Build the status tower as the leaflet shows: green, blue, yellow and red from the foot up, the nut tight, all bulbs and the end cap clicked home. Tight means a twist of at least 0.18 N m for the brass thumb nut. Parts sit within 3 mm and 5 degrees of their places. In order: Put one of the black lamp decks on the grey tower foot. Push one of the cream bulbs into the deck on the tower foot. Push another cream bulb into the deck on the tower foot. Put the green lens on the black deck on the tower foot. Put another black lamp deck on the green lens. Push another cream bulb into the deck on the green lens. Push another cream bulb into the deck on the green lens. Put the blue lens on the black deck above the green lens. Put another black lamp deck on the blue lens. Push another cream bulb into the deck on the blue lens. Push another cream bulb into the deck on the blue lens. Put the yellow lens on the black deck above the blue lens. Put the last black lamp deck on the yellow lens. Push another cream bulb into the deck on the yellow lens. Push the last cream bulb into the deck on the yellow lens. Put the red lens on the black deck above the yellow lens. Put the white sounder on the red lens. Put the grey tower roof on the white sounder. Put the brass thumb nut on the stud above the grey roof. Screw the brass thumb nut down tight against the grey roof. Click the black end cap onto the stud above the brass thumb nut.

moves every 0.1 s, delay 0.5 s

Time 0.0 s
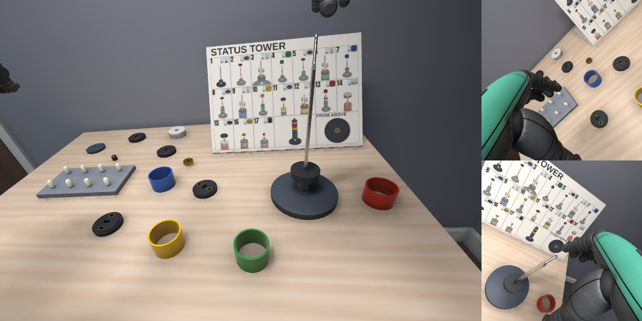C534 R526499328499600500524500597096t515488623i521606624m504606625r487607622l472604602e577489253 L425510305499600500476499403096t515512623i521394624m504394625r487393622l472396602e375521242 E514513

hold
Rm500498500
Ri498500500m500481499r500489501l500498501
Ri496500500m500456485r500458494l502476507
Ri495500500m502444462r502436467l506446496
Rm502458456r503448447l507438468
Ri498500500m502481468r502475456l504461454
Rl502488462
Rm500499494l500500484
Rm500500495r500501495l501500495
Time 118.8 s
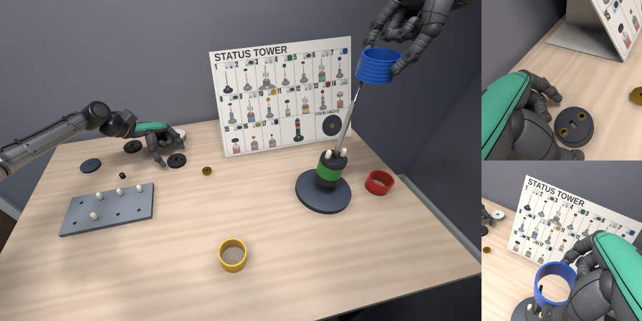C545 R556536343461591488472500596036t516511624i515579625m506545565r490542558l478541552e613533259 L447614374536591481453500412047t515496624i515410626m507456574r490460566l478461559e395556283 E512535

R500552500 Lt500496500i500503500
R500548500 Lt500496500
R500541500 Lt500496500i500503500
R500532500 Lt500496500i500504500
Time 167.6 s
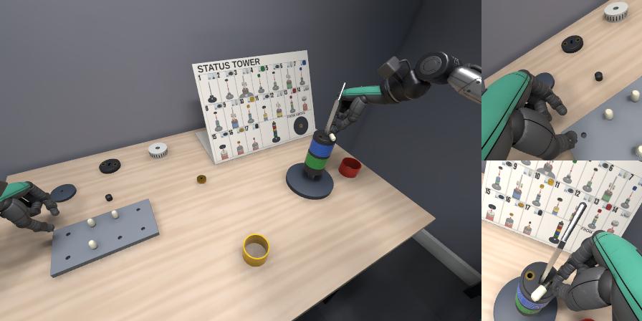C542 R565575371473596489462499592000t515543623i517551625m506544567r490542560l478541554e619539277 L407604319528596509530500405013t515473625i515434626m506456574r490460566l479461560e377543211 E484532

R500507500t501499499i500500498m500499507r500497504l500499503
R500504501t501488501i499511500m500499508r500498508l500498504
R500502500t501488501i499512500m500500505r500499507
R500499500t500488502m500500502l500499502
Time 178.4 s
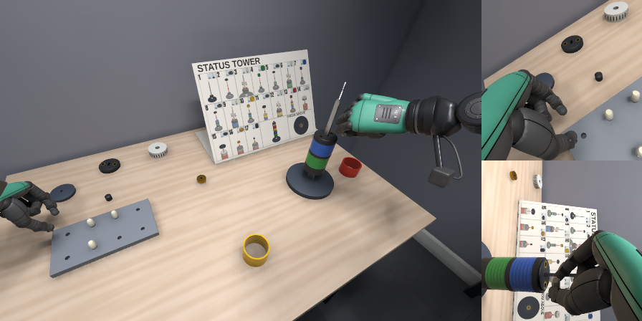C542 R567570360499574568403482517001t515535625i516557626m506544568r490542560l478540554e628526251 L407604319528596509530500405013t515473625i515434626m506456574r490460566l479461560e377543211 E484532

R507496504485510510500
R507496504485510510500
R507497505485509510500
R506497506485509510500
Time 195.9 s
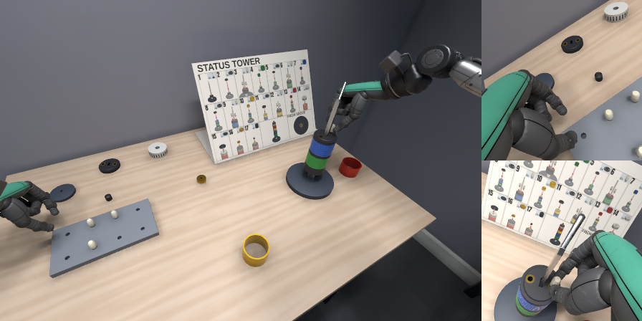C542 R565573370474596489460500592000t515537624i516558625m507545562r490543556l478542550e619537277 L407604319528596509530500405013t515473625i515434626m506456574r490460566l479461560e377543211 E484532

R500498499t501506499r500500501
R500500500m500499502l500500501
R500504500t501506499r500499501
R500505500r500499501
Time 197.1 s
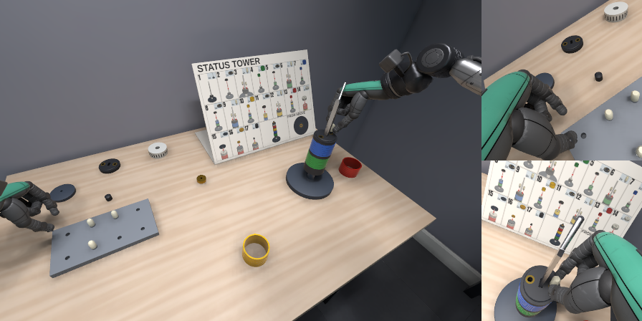C542 R565573370474596488460500592000t516536625i516559625m507544565r490542558l479541553e619536277 L407604319528596509530500405013t515473625i515434626m506456574r490460566l479461560e377543211 E484532

R500503500t502513496i502488496m500501498
R500504500
R500504500t501511497i501490497r500500499l500500499
R499505500t502513496i502488496m500500499
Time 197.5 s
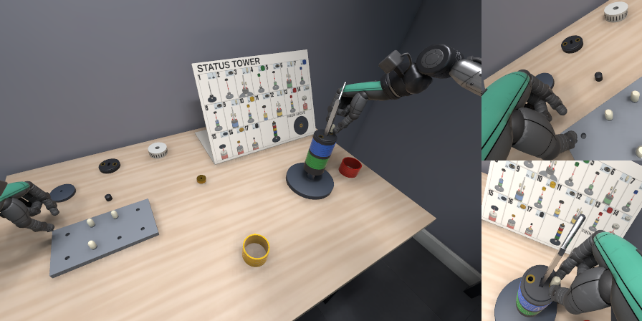C542 R565573370474596488460500592000t516536624i516558625m506544565r490542558l479540553e619536277 L407604319528596509530500405013t515473625i515434626m506456574r490460566l479461560e377543211 E484532

R499507500t502516494i502485494
R500508500t502518493i502483493
R500509499499500500500t503521492i503481492
R500510499t503523491i504480492
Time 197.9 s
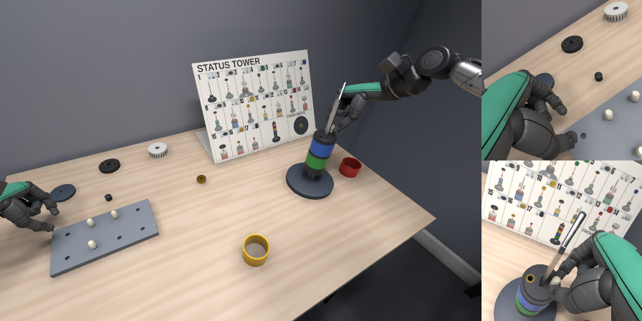C542 R565574371473596489460500592000t516537624i516558625m506545564r490543557l478541552e619536277 L407604319528596509530500405013t515473625i515434626m506456574r490460566l479461560e377543211 E484532

R499511500t503523490i504479491
R499510500i503478490
hold
hold
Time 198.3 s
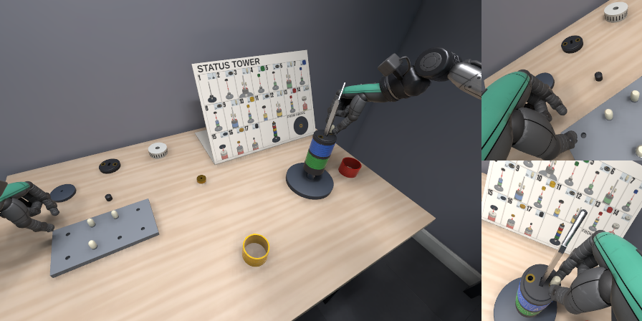C542 R565574371473596489460499592000t516537624i516557625m506545563r490543556l478541551e619536277 L407604319528596509530500405013t515473625i515434626m506456574r490460566l479461560e377543211 E484532

R499509500
hold
hold
R499507500
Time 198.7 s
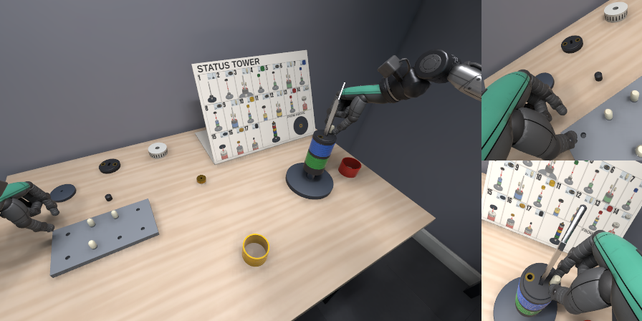C542 R565575371473596489460499592000t516537624i517558625m506545563r490542556l478541551e619537277 L407604319528596509530500405013t515473625i515434626m506456574r490460566l479461560e376543211 E484532

R499505500t502517494i503483494
R499503500t501506498i501494498
R499502500t500499500i500501500
R499501500t500499500
R499499500t500499500i500502500
R500497500t501498500i500502500
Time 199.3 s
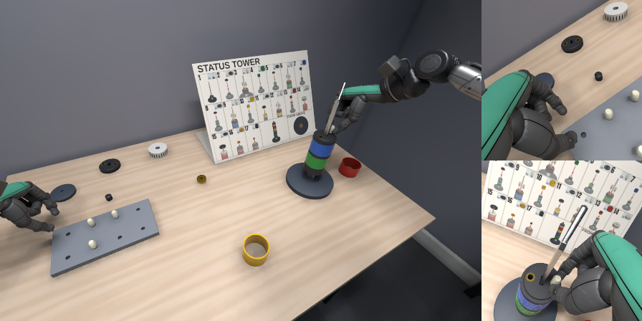C542 R565575371473596489460499592000t516537624i516557625m506545563r490542556l478541551e619537277 L407604319528596509530500405013t515473625i515434626m506456574r490460566l479461560e377543211 E484532

R500496500i500503500
hold
Rt500499500i499500500
Rt499498500i499500500m500501503r500499504l501498502
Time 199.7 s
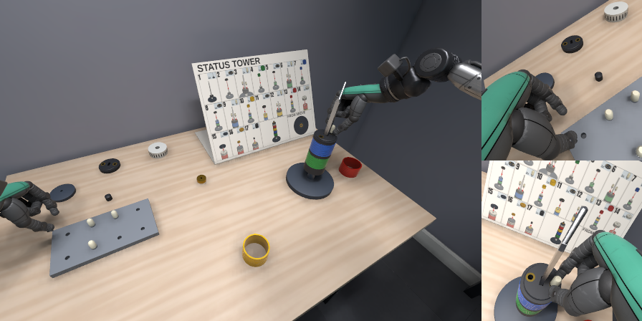C542 R565575370473596488460500592002t516535624i516559625m506545563r490542556l478541551e619536276 L407604319528596509530500405013t515473625i515434626m506456574r490460566l479461560e377543211 E484532

Ri500501500m500498507l501498505
Rt499498500i500501500m500499505r500497505l501498505
R500497500m500499507r500499505 L503500501
R501492500m500500505r500499505l500500502 L509500502
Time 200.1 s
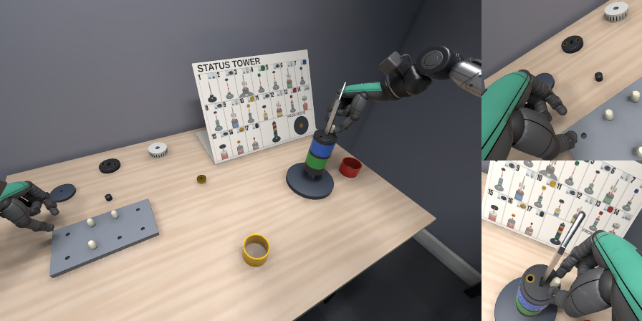C542 R565574370473596488460500592005t517533624i516562625m506545563r490542556l478541551e619536277 L407604319528596509530500405013t515473625i515434626m506456574r490460566l479461560e377543211 E484532

R506486502m500500505r500501503l500500502 L517500505
R514480505r500500502 L525500508
R526478510501501498500t499493500i499506500l500500502 L527500508
R538480514502502496500t499488500i499512500m500500501 L523499507
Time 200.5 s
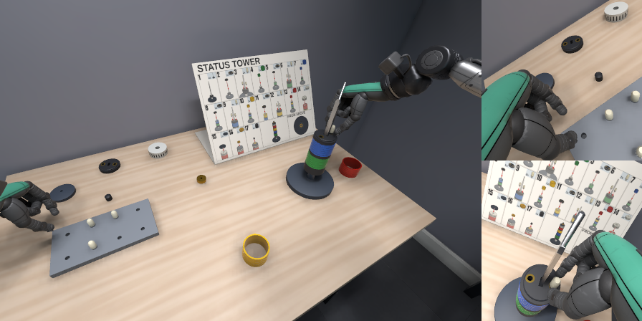C542 R565574370473596488460500592007t516531624i516563625m506544568r490540561l479539556e619536277 L407604319528596509530500405013t515473625i515434626m506456574r490460566l479461560e377543211 E484532

R549484515502503494500t500483500i500517500 L514499504
R554488515503504492500t500482500i500518500l500500501 L506500502
R556491515504505490500t500483500i500516500 L502500500
R557493515504505489500
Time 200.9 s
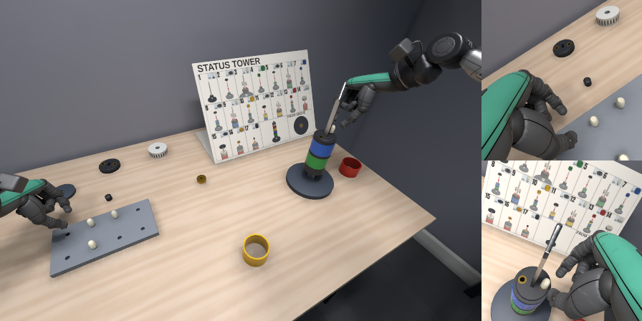C542 R569568372473596488460500592008t516531624i516563625m506543574r490540565l479539558e619536277 L414604321528596509530500405013t515473625i515434626m506456574r490460566l479461560e377545214 E484532

R556493515504505489500
R554493514504505489500i500502500
R545494512503504491500
R533495509502503493500
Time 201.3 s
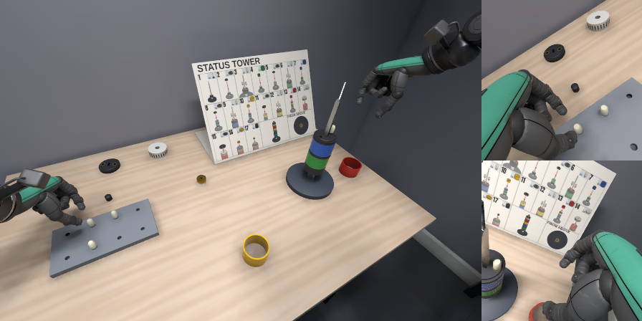C542 R588562378481598493464500593036t515512624i515582625m506543574r490540566l478539559e618535279 L419604323528596509530500405013t515473625i515434626m506456574r490460566l479461560e378547218 E484532

R519497505
R508499502501501497500
hold
hold
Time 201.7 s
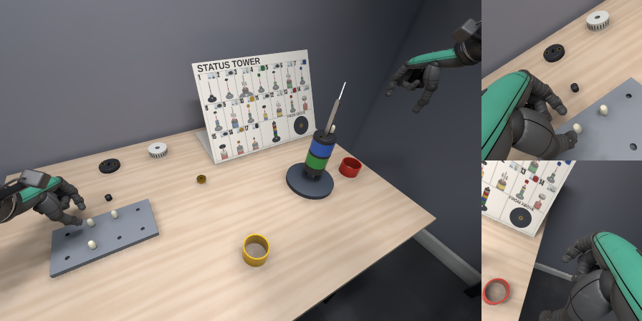C542 R611559384495600498471500596049t515503624i515590625m506543574r490540566l478539560e616534282 L419604323528596509530500405013t515473625i515434626m506456574r490460566l479461560e378547218 E484532

hold
L501504500
L502509500
L503515500
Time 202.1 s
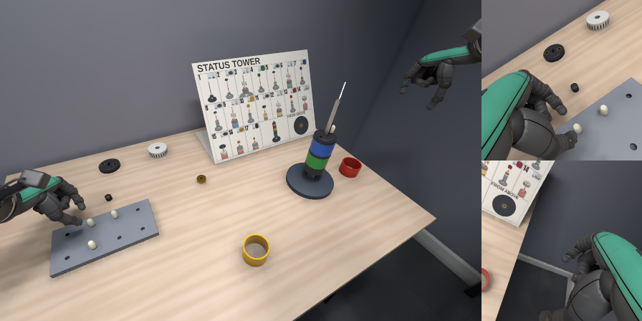C542 R618559385500600500473500596049t515503624i515590625m506543574r490540566l478539560e614534284 L419604323528596509530500405013t515473625i515434626m506456574r490460566l479461560e378547218 E484532

L504519500t500496500i500503500
L504517500t500494500i500505500
L504512500t500494500i500506500
L502506500t500494500i500506500
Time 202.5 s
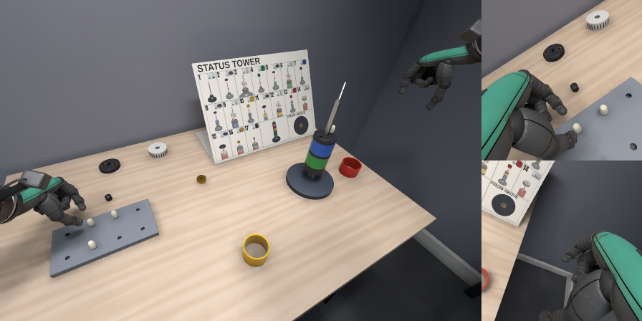C542 R618559385500600500473500596049t515503624i515590625m506543574r490540566l478539560e614534284 L419605323528596509530500405013t515473625i515434626m506456574r490460566l479461560e378547218 E484532

Lt500495500i501506500
Lt500495500i501506500
Lt500498499i500503499
Lt500494498i500507498m500500498r500500498l500500499
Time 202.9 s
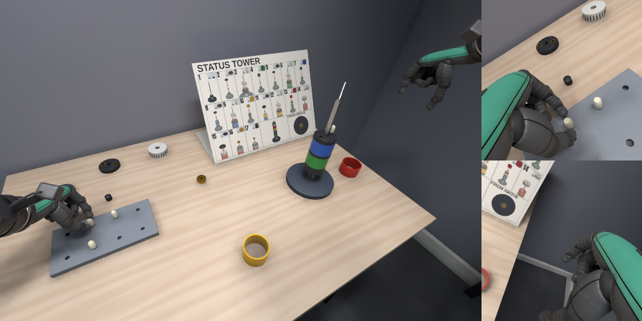C542 R618559385500600500473500596049t515503624i515590625m506543574r490540566l478539560e614534284 L421612323528596509530500405007t515469625i516437626m506456574r490460566l479461560e378549219 E484532

Lt500492497i501508497m500500497r500500497l500500497
Lt501491497i502509497
Lm500500497r500500497l501500497
Lm500500497r500500497l501499498
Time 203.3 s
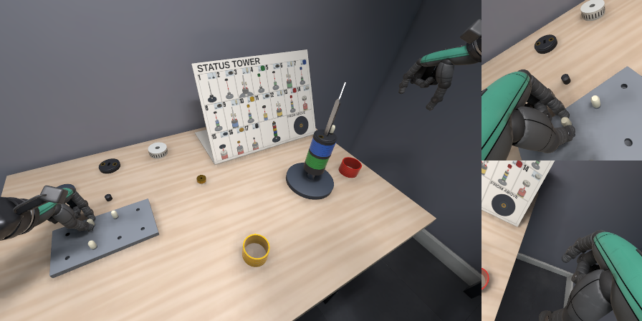C542 R618559385500600500473500596049t515503624i515590625m506543574r490540566l478539560e614534284 L421613323528596509530500405001t515465625i516441627m506456574r490460566l479461560e379550220 E484532

Lt501492498m500500497l501499498
Lm500500497r500500497l500500498
L500496500m500500497l500500498
L500491500
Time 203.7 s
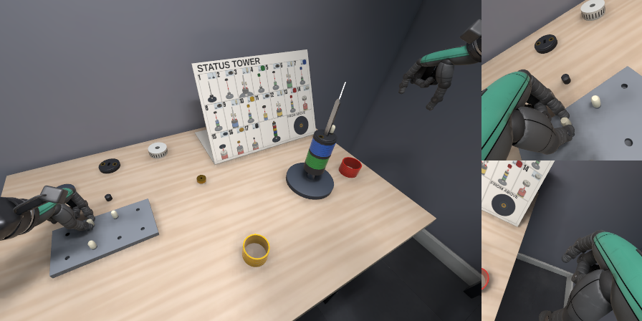C542 R618559385500600500473500596049t515503624i515590625m506543574r490540566l478539560e614534284 L421613323528596509530500405000t515464624i516442626m506456572r490460564l479461557e379550219 E484532

L501481502m500500497r500499498l500499498
L504471504500498500500
L511464509500495500500e500492511
L520461515500491500500r500499499l500499500
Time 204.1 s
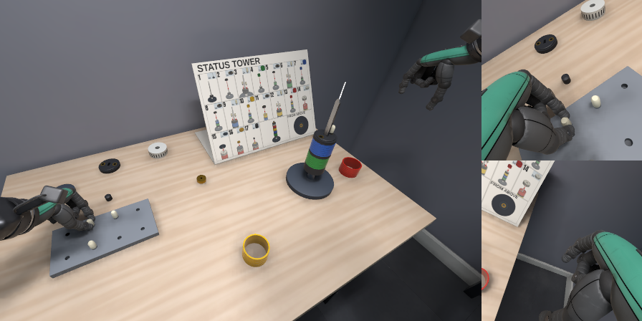C542 R618559385500600500473500596049t515503624i515590625m506543574r490540566l478539560e614534284 L421613323528596509530500405000t515464625i517442626m506456568r490460560l479460554e379550220 E484532

L527459521500487500500
L532459526500485500500
L534458528500484500500
L535458528500483500500e524495555
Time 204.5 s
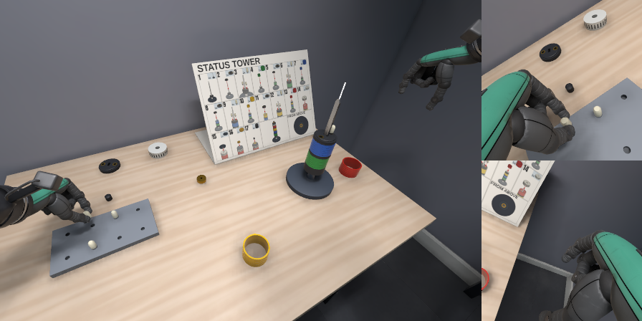C542 R618559385500600500473500596049t515503624i515590625m506543574r490540566l478539560e614534284 L422605324527596509532500405000t515464625i517442626m506456565r490459558l478459552e378548220 E484532

L535459527500483500500e528490554
L533461526500484501500e531487551
L528468522500487501500
L520477516500490501500t502491498
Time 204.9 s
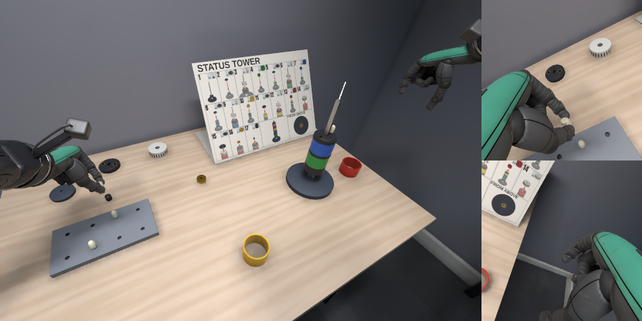C542 R618559385500600500473500596049t515503624i515590625m506543574r490540566l478539560e614534284 L433588333526596514548500413000t515464625i517442626m506456565r490458558l478459552e381548232 E484532

L511486509500494500500
L505493503
hold
L500500500
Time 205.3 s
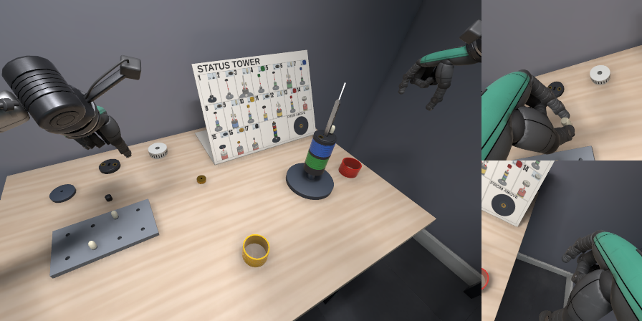C542 R618559385500600500473500596049t515503624i515590625m506543574r490540566l478539560e614534284 L446573343522596519567500426000t515464625i517442626m506456565r490458558l478459552e392545253 E484532

hold
B500500499
B499497491
B498491477
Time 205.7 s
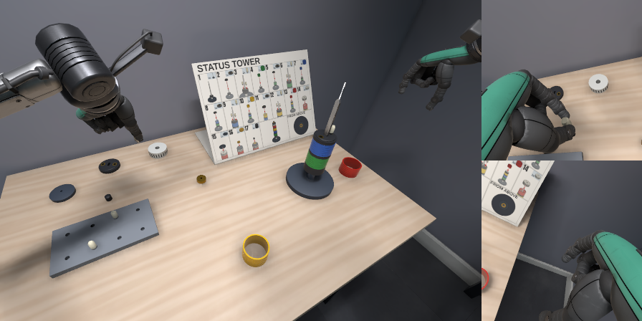C542 R618559385500600500473500596049t515503624i515590625m506543574r490540566l478539560e614534284 L450568347520596521572500431000t516464625i517442626m506456565r490458558l478459552e398542261 E484532

B497484460
R505501500 B495478445
B494474434
B493471428
B493471426
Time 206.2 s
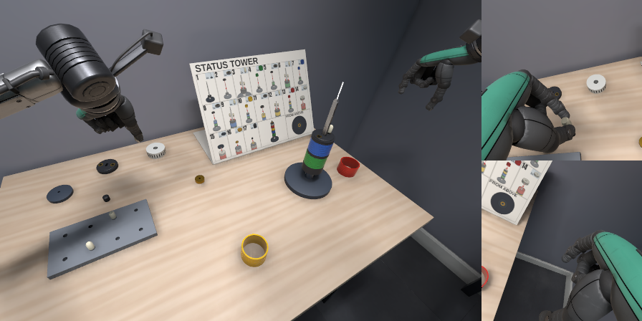C542 R618558385501600500473500596049t515503624i515590625m506543574r490540566l478539560e614534285 L450568347520596521572500431000t516464625i517442626m506456565r490458558l478459552e399542260 E484532

B493472428
B494475436
B495480448
B497486464
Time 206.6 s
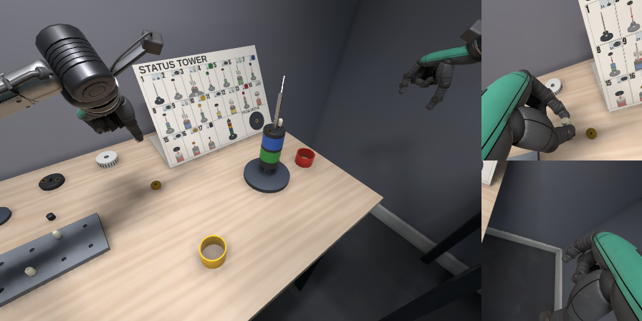C542 R618559385500600500473500596049t515503624i515590625m506543574r490540566l478539560e610534286 L450568347520596521572500431000t516464625i517442626m506456565r490458558l478459552e396542258 E484532

B499493481
L496500499
hold
hold
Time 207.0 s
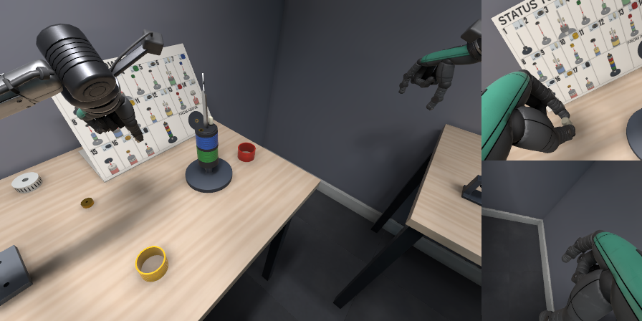C542 R618559385500600500473500596049t515503624i515590625m506543574r490540566l478539560e611534286 L450568347520596521572500431000t516464625i517442626m506456565r490458558l478459552e396542259 E484532

hold
hold
hold
hold
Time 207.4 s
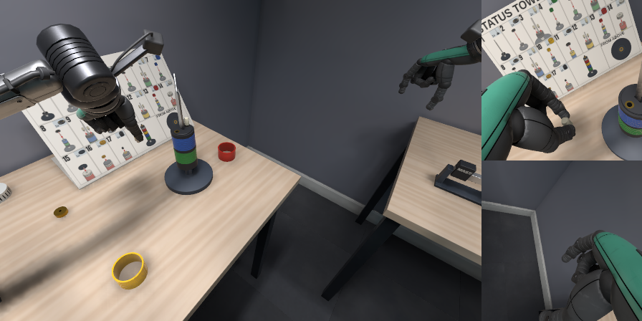C542 R618559385500600500473500596049t515503624i515590625m506543574r490540566l478539560e614534284 L450568347520596521572500431000t516464625i517442626m506456565r490458558l478459552e399542261 E484532

E501500
E515499
E543498
E577497
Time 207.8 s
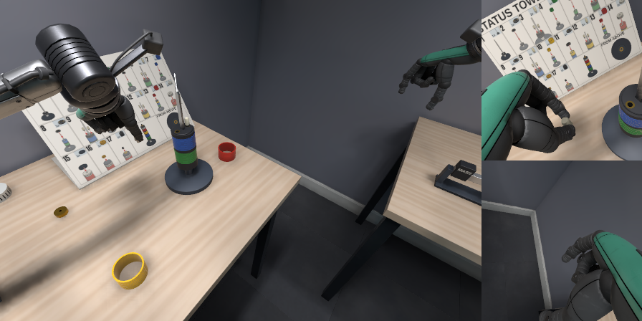C542 R618559385500600500473500596049t515503624i515590625m506543574r490540566l478539560e614534284 L450568347520596521572500431000t516464625i517442626m506456565r490458558l478459552e398542261 E484532

E602497
E609497
E593497
E561498
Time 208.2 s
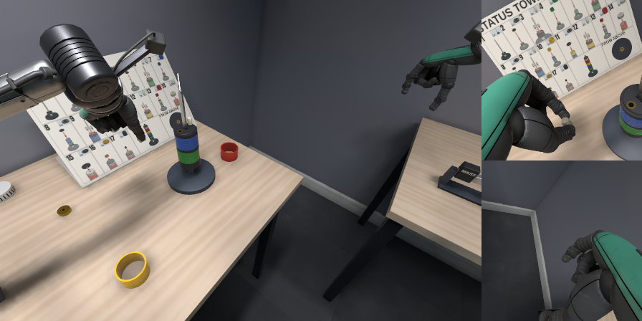C542 R621559383500600500475500597049t515503624i515590625m506543574r490540566l478539560e615534282 L453568348521596520571500429000t516464625i517442626m506456565r490458558l478459552e399542264 E485532

hold
hold
hold
hold
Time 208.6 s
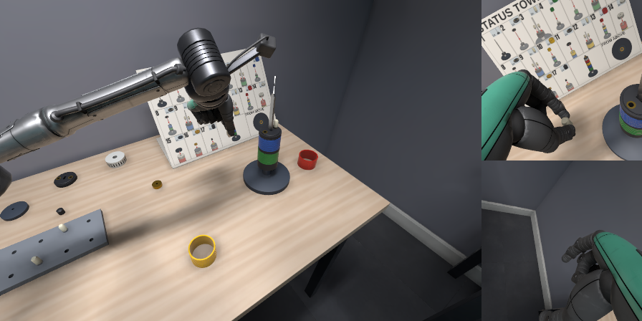C542 R670559327500600500513500599049t515503624i515590625m506543574r490540566l478539560e627534236 L501568357527596511539500408000t516464625i517442626m506456565r490458558l478459552e420542299 E507531

hold
hold
L505498501
L512496503
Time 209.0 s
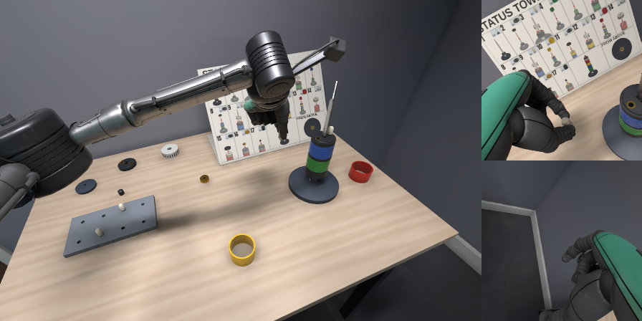C541 R683559300500600500528500596049t515503624i515590625m506543574r490540566l478539560e627534216 L520568356528596507525500403000t516464625i517442626m506456565r490458558l478459552e432543310 E516531

L523493505
L531493507t502491497i500507498
L535497508
L533501509
L525505507
L517505504501500499500
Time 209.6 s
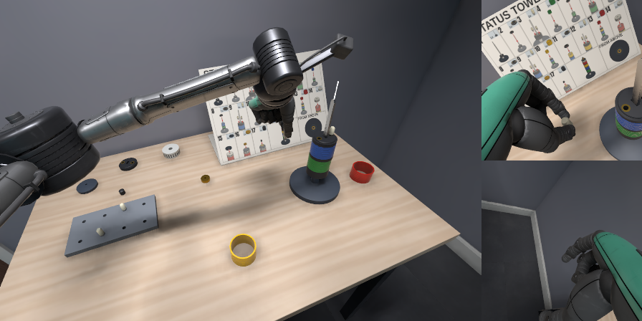C541 R684559300500600500528500596049t515503624i515590625m506543574r490540566l478539560e627534216 L524567357528596507525500403000t516464625i517442626m506456565r490458558l478459552e434542311 E516531

L508504502
hold
L500499500501500500500
L500499499t500493498i502509497
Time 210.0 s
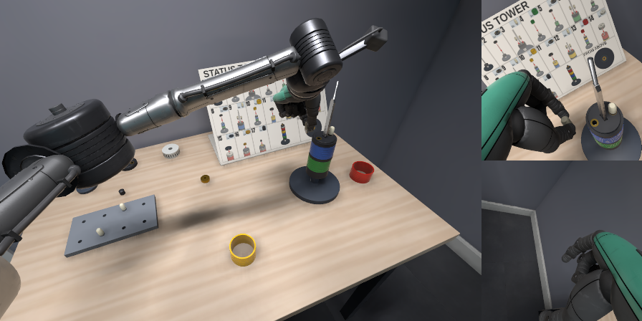C541 R684559300500600500528500596049t515503624i515590625m506543574r490540566l478539560e627534216 L537567360528596506525499403000t517463624i516441626m506456565r490458558l478459552e447541312 E516531

hold
L501501500
L504502501
L508504501
